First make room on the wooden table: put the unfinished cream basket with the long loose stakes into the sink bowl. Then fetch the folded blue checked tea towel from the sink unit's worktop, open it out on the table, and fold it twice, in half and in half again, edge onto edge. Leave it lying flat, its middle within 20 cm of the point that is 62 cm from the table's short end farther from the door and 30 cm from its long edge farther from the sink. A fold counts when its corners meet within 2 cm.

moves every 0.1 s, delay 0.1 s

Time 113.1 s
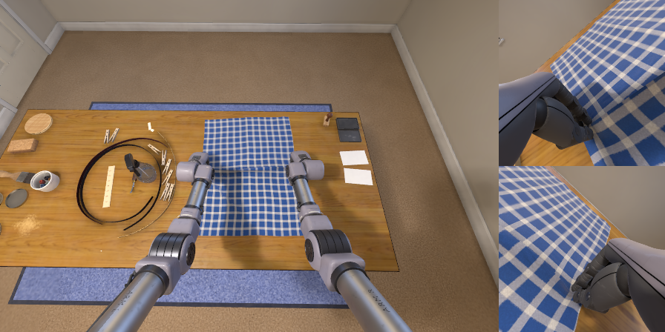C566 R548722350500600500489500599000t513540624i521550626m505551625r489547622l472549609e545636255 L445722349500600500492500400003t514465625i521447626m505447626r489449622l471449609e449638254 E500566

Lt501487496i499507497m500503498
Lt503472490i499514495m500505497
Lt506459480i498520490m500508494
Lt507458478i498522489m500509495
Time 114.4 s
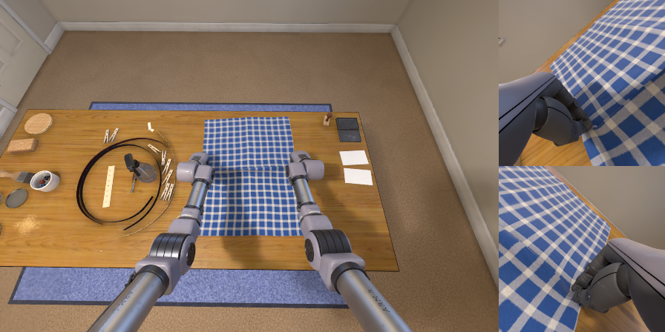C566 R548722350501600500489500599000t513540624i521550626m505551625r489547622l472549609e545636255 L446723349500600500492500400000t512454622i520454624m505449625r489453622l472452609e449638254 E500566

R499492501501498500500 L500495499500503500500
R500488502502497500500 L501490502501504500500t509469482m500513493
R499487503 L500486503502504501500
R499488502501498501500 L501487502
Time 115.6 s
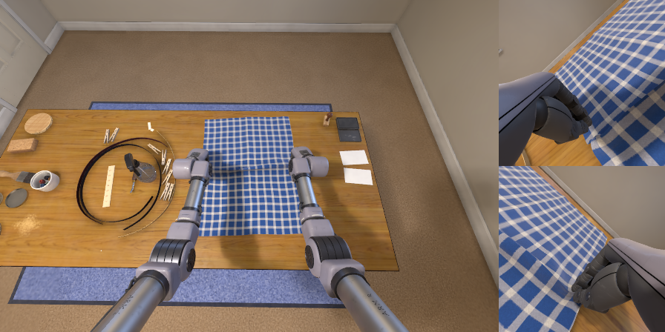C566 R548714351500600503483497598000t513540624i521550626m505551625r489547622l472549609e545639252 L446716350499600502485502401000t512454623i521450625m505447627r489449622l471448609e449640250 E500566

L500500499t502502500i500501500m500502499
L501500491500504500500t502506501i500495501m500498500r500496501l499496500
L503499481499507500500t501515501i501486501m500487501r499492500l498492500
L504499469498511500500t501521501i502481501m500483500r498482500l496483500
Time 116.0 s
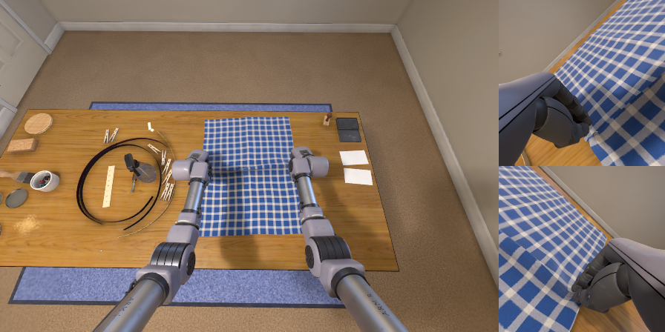C566 R548714352500600503483497598000t513540624i521550626m505551625r489547622l472549609e545639252 L446716347499600502481502402000t513458623i521447626m505446626r489447622l470446609e448641248 E500566

L505498461498515500500t500517500i502483500m500485499
L504501461499515499500i501491499l498490500
L503505467499512499500t501503500r500496500
R500500501 L502511478499507500500t501501501
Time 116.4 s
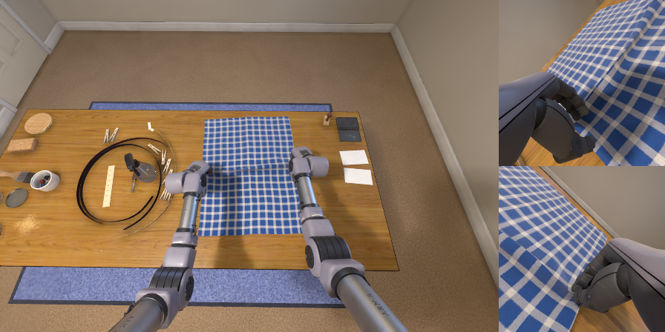C566 R548714351500600503483497598000t513540624i521550626m505551625r489547622l472549609e545639252 L448715332500600500462500407033t513477623i523429626m505429626r487431622l467430609e447647234 E500566

L500516489t501500501m500501500
L500515495m500501500
L499511497t501499500i500501500
L500506498
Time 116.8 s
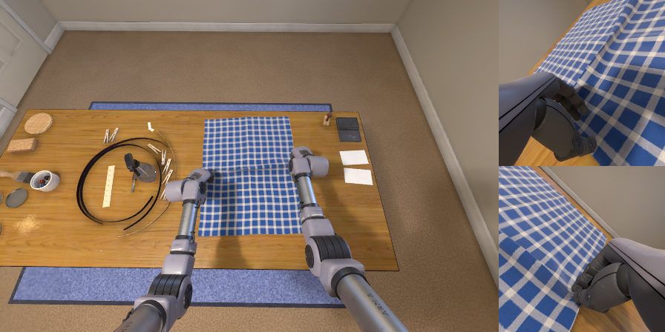C566 R548714352500600503483497599000t513540624i521550626m505551625r489547622l472549609e545639252 L448721327500600500459500409034t514478624i523428625m505429626r487429622l467429609e447649230 E500566

hold
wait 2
L500501500
L500502500
L500503500
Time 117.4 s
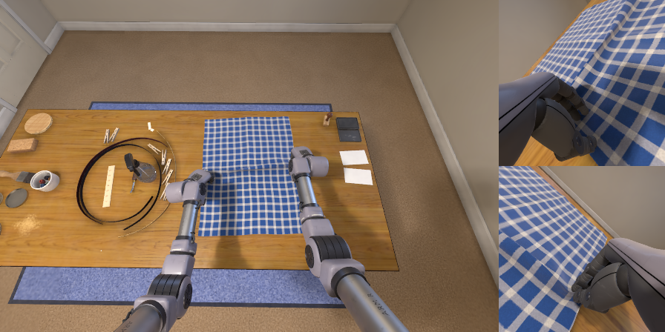C566 R548714352500600503483497599000t513540624i521550626m505551625r489547622l472549609e545639252 L448723326500600500459500409033t515477624i523429625m505429626r487429622l467429609e446649230 E500566

hold
L499503497
L499503492m500499500
L499502486
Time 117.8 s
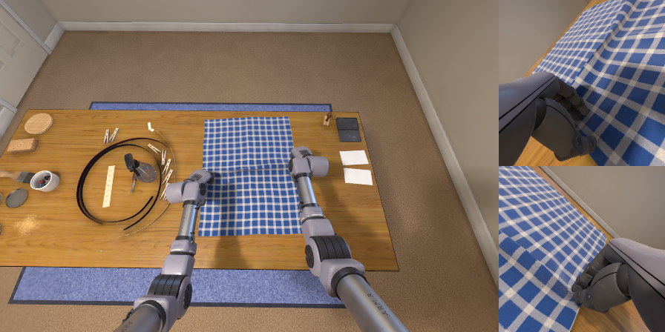C566 R548714352500600503483497598000t513540624i521550626m505551625r489547622l472549609e545639252 L448723326500600500459500409032t515477624i523430625m505430625r487429622l467429609e446649229 E500566

L499503481
L499503478
L498503477
L499503480t500500501i500501500
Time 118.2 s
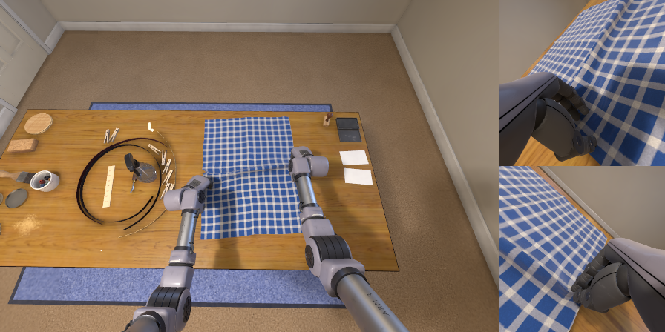C566 R548714352500600503483497598000t513540624i521550626m505551625r489547622l472549609e545639252 L448723319500600500459500409032t515477624i523429625m505429625r487429622l467429609e446651222 E500566

L499503485
L500503490i500502500
hold
hold
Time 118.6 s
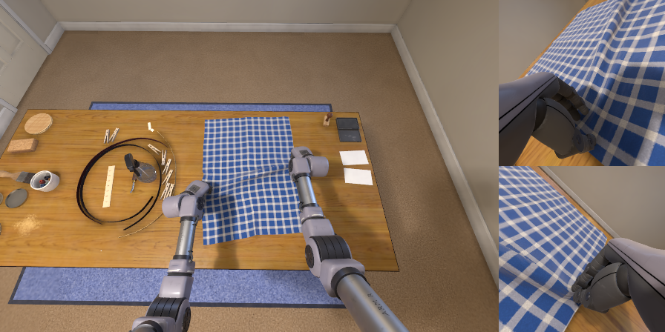C566 R548714352500600503483497598000t513540624i521550626m505551625r489547622l472549609e545639252 L447723314500600500459500409030t515475625i523429626m505429625r487429622l467429609e446652216 E500566

Lt500503500
hold
L500499499500500500500t500505500i500500499m500499500r500498500l500498500
L500496499t500509500i500496499m500495500r500495500l499495500
L499492502499500500500t500507500
L499485508499498500500t500503500i500496501
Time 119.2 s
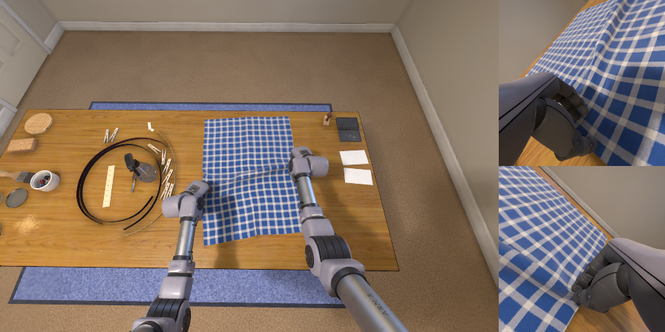C566 R548714352500600503483497599000t512540624i521550626m505551625r489547622l472549609e545639252 L447722314500600500459500409037t515480625i523429625m505428625r487427622l466427610e446652216 E500566

L499483517500495500500t500499500
L499488530500491500500
L497494542500487500500
L497496549500485500500
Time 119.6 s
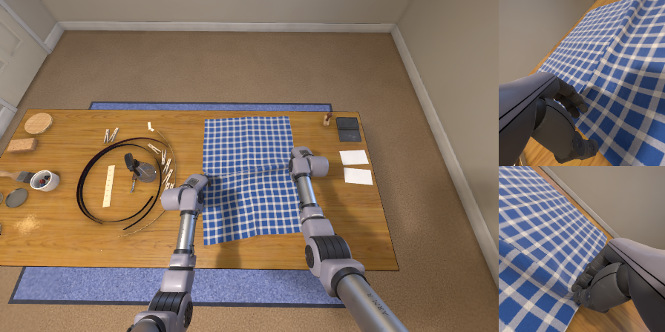C566 R548715352500600503483497599000t512540624i521550626m505551625r489547622l472549609e545639252 L447716321500600499466499406043t515482624i523425626m505424625r487424622l466424609e448651222 E500566

L498498545500485500500
L498499535500488500500
L499500522500493501500
L499500509501497501500
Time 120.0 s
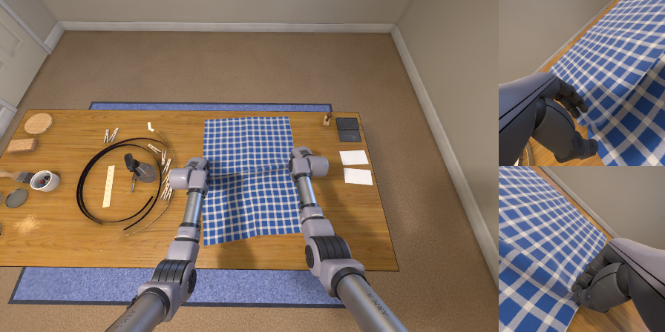C566 R548714352500600503483497599000t512540624i521550626m505551625r489547622l472549609e545639252 L446715340501600499486499401042t515482624i523425626m505424625r487424622l466424609e449645240 E500566

hold
hold
hold
L504501501500499500500t500501500i500499500m500499500r500499500l500499500
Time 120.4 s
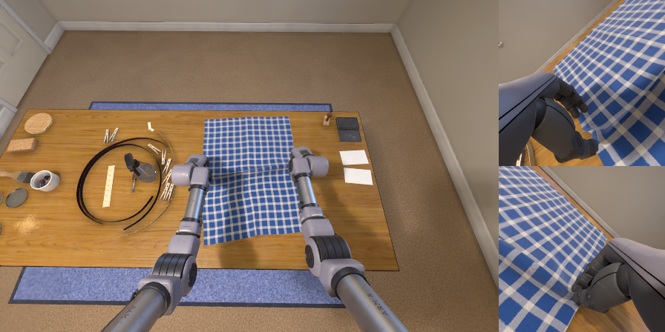C566 R548715352500600503483497598000t512540624i521550626m505551625r489547622l472549609e545639252 L445715342500600499489499401042t515482624i523425626m505424625r487424622l466424609e449644242 E500566

L507502501500498500500t500505500i500495500m500495500r500495500l499495500
L509502502500497500500t500507500i501493500m500493500r499493500l499494500
L510503502500497500500m500495500l499495500
L508508502500498500500
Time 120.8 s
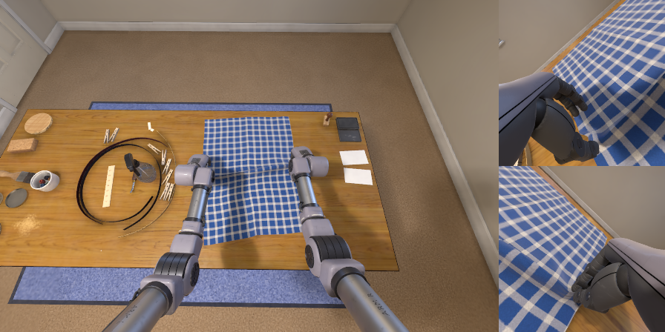C566 R548714352500600503483497599000t512540624i521550626m505551625r489547622l472549609e545639252 L448716343500600499492499400051t515486625i523420626m505420625r486420622l465419610e451644242 E500566

L504514501
L501516500
L500513500
L500508500
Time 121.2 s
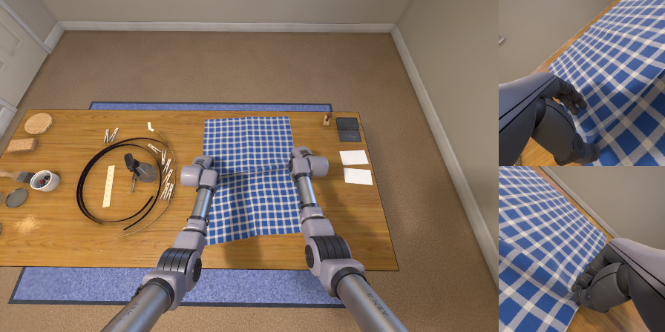C566 R548714352500600503483497599000t512540624i521550626m505551625r489547622l472549609e545639252 L450721343500600499494499400056t515489625i524418626m505418625r486417622l464417610e452642245 E500566

hold
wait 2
L500502500
L500503500i500500499
L500504499
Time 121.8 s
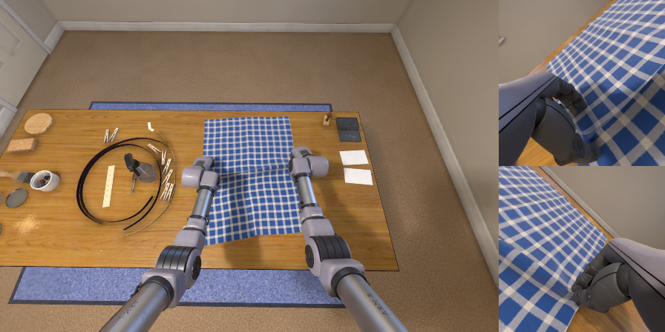C566 R548714352500600503483497598000t512540624i521550626m505551625r489547622l472549609e545639252 L450723344500600500494500400055t515489624i524418626m505418625r486417622l464417610e452642246 E500566

hold
Lm500498501
Lt500498500i500502501m500501501r500502500l500501500
Lt500495500i500505501m500504501r500505500l501504500
Lm500504500
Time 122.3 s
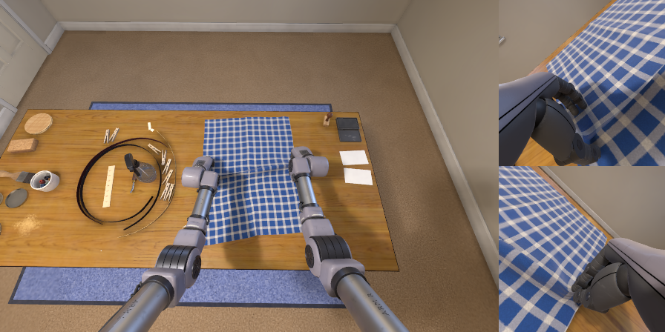C566 R548714352500600503483497598000t512540624i521550626m505551625r489547622l472549609e545639252 L450723344500600500494500400056t515489624i524418625m505419625r486418622l464417610e452642246 E500566

Lt500495500i500505500m500505500r500505500l501504500
Lt500496500i500505500m500505500r500505500l501504500
L499505497t500496500i500505500m500505500r500505500l501504500
Lt500496500i499506500m500505500r500505500l501504500
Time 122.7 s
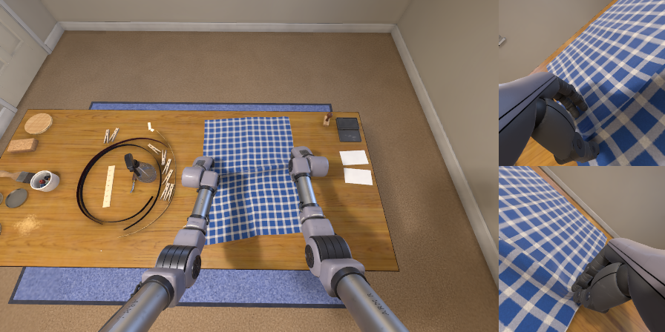C566 R548714352500600503483497598000t512540624i521550626m505551625r489547622l472549609e545639252 L450723344500600500494500400046t515485624i523422626m505424625r487424622l466423610e452642246 E500566

Lt500495500i499506500m500505500r500506500l501504500
L500504496t500495500i499506500m500505500r501506500l501504500
Lt500495500i499506500m500505500r501506500l501504500
Lt500495500i499507500m500505500r501506500l501505500
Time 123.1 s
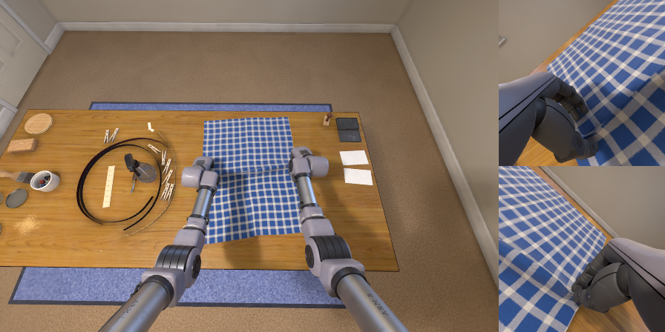C566 R548714352500600503483497598000t512540624i521550626m505551625r489547622l472549609e545639252 L450723344500600500494500400037t515481625i523427626m505430625r487431622l467428610e452642246 E500566

Lt500495500i499507500m500505500r501506500l501505500
Lt500494500i499508499m500505500r501506500l501505500
Lt500494500i499508499m500505500r501506500l501506500
L500505497t500494500i499507500m500505500r501506500l501506500
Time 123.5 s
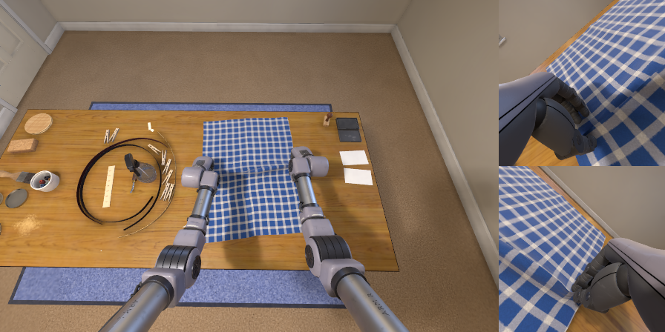C566 R548714352500600503483497598000t512540624i521550626m505551625r489547622l472549609e545639252 L450723344500600500494500400026t515476625i522433626m505437625r488439622l468434610e452642246 E500566

Lt500493500i499506500m500505500r501506500l501506500
Lt500493500i499507500m500505500r501506499l501506500
L500504496t500492499i499508499m500505500r501506499l501506500
Lt500492499i499508499m500505500r501506500l501506500
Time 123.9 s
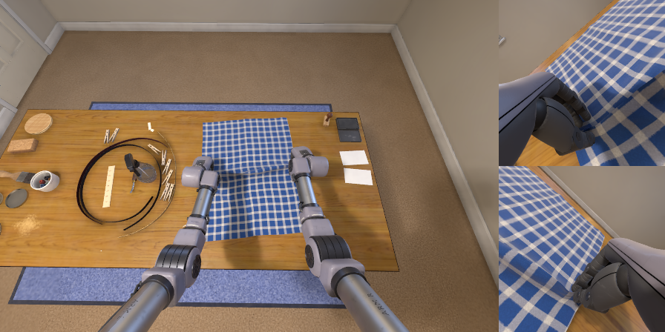C566 R548714352500600503483497598000t512540624i521550626m505551625r489547622l472549609e545639252 L450723344500600500494500400014t515471625i522440626m505443625r489447622l470442610e452641247 E500566

Lt500492499i499508499m500505500l501506500
Li499507499m500505500l501506499
Lt501493500i499508498m500505500
L500505497t501491498m500502499
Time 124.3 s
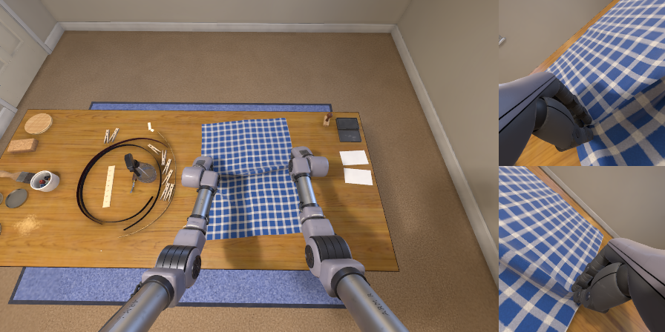C566 R548714352500600503483497598000t512540624i521550626m505551625r489547622l472549609e545639252 L450722344500600500494500400004t514466625i521446626m505448626r489452622l471448610e452642246 E500566

Lt503475490i499514494m500507496l500501500
L500505496t505461481i498522490m500511494
L500504497t506458477i498525487m500513493
Lt507460478
